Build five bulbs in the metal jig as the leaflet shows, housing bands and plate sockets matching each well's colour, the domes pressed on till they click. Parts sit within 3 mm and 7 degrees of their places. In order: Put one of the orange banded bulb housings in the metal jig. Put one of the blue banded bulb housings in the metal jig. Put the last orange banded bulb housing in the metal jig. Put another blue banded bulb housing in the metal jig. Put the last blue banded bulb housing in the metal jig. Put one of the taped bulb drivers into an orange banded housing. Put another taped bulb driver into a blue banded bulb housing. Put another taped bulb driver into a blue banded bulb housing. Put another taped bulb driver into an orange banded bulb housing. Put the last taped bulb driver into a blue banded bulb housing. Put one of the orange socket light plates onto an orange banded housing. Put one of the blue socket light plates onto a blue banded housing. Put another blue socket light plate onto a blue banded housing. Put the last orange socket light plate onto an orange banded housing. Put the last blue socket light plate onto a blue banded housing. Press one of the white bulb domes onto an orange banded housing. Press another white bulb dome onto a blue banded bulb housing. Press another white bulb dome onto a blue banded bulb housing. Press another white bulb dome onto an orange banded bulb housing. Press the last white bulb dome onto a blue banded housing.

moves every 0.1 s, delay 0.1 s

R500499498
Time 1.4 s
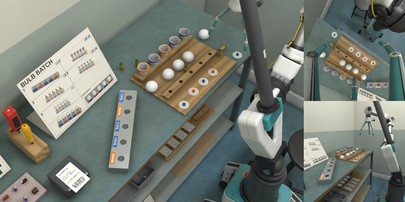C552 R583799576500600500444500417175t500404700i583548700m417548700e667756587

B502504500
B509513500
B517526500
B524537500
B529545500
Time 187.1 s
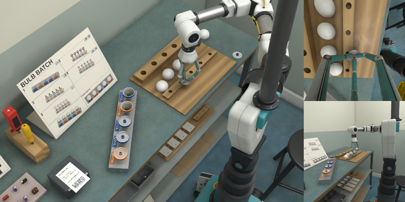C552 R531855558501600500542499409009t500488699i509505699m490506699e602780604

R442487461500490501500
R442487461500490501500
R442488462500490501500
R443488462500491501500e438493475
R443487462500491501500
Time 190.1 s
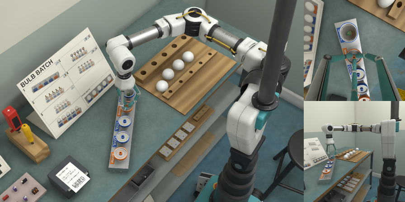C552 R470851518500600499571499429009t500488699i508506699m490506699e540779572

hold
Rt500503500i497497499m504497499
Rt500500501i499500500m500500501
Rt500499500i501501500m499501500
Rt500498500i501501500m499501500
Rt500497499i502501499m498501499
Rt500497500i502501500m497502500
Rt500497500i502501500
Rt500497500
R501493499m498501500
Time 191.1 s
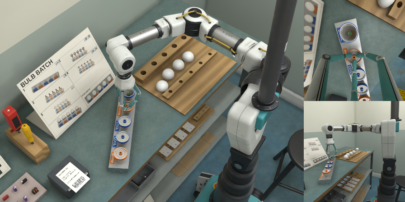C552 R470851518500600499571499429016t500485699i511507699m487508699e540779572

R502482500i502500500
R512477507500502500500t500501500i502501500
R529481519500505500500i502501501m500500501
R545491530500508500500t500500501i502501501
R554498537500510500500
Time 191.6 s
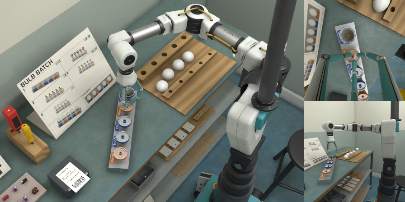C552 R475845522500600500568500427020t500484699i513509699m486509699e547776579

R557502539500510499500
R558504539500510499500e557501537
R558505539500510499500m499500500
R558504538500510499500
R558504538500510499500
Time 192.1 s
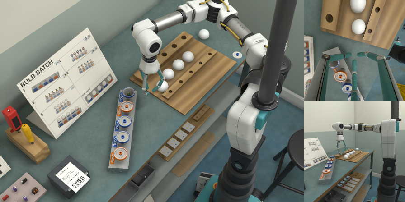C552 R499847539499600499557500418021t500483700i514509700m486508700e572777596

R557504538500510499500
R557505539501510499500
R557504539501510499500
R558504539500510499500
R558504539500510499500e578502504
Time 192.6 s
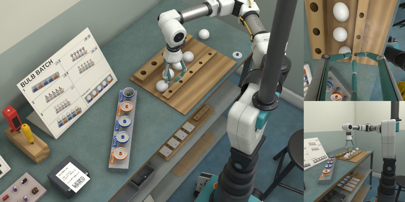C552 R524849557499600500544500410021t500483700i514509700m485509700e603779604

R558504539500510499500
R557504538500510499500
R557504538500510499500
R557504539500510499500
R557504539501510499500
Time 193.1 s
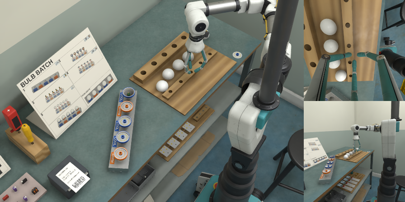C552 R548851575500600499530499405021t500483700i514509700m485509700e636780601

R557504539501510499500
R557504538501510499500
R558504539500510499500
R558504539500510500500
R557504539501510500500e552501466
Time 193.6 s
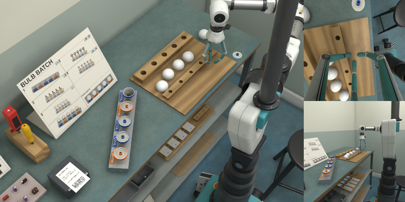C552 R573854593500600499515499401021t500483700i514509700m485509700e664781589

R557504539501510500500e545503466
R557504539501510499500
R555505537500509499500
R551505533500509499500
R540507526501507500500
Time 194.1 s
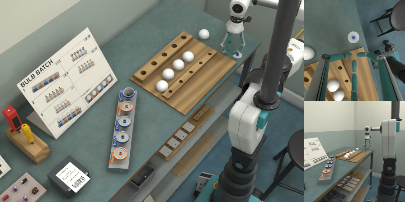C552 R597856610500600499501499400021t500483700i514509700m485509700e680781576

R525510516
R512510507
R504507502
hold
hold
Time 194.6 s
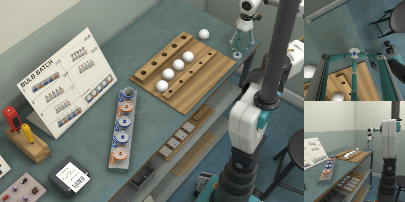C552 R605860616500600500496500400021t500483700i514509700m485509700e683781573

hold
hold
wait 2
R500509498e500504500
R500518497
R500522497
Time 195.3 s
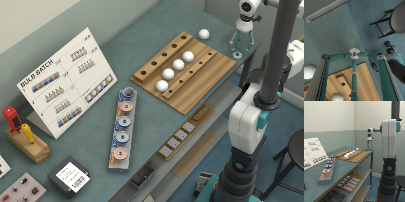C552 R605863616500600500496500400021t500483700i514509700m485509700e683781573

R500519497
R500512498500500500500
hold
hold
hold
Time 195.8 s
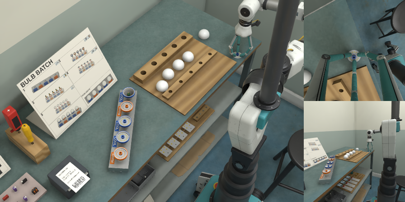C552 R605868616500600500496500400021t500483700i514509700m485509699e683781574

Rt500505500i496497500m504497500
hold
Rt500505500i496497500m504497500
Rt500505500i496497500m504498500
Rt500501500i496497500m501500500
Rt500501500i499499500m501499500
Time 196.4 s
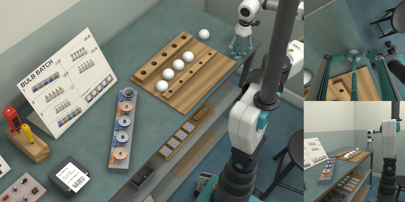C552 R605868616500600500496500400010t500488700i509505700m489506700e683781574

Rt500505498i494497498m506496498
Rt500508497i491495496m510495496
Rt500508497
hold
Rm509495497
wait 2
R497489496
R491480493
R475476485500497500500
R459480475500493500500
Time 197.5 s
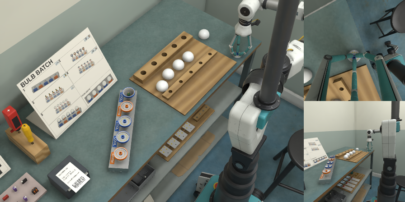C552 R603865615500600500496500400009t500489699i509505699m490506699e682781575

R446486468500491500500
R441488465500490500500
R440490464500490500500
R440489464499490500500
R440490464499491500500i491497497m509494497
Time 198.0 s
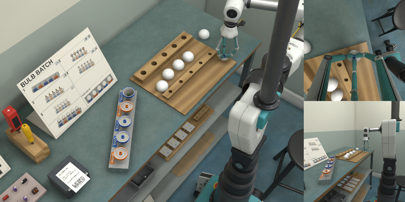C552 R581859601500600500509500400009t500489699i509505699m490506699e666781588

R440490465499491500500
R440490464500491501500e442499528
R439490464500490501500e439497525
R440489464500490501500e437495522
R440490464500490500500
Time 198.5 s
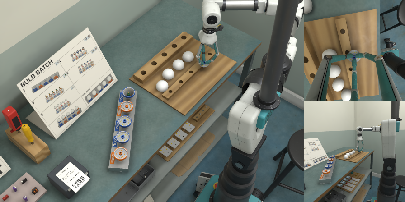C552 R555855586500600500523500403009t500490699i508505699m489506700e639781601

R440490465500491500500
R440489465500491501500
R440489464500491501500
R441490464500490501500
R440491464500490501500
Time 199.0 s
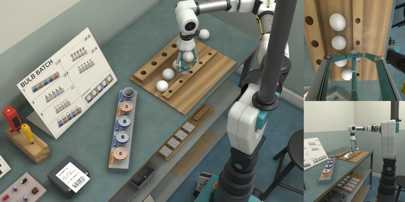C552 R529851571501600500536499407009t500490699i508505699m489506700e607779604

R440490464500490501500
R440490464500491501500e433494486
R440490464500491501500
R441490464500491501500
R441490464500490501500
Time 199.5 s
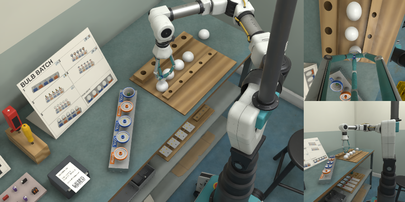C552 R503848556501600499549499413009t500490699i508505699m489506700e578777598

R441490465500490501500
R441490465500490501500
R445491467500491501500t500506499i492496497m510494496
R452493470501492501500
R466499479501494501500
